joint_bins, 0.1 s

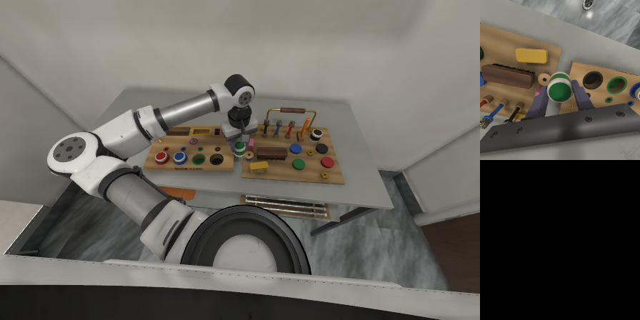R joints -69 94 83 127 82 93 93, 619 32 129, 0 -1 -100, -47 88 0, 45. Torso joints 578. Base. Head 4 56. Camera 241 5 597, 56 4 -83, 7 -100 0

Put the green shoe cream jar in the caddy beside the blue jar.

117 126 129 125 130 129 148 95 128 128 128 128 128 128
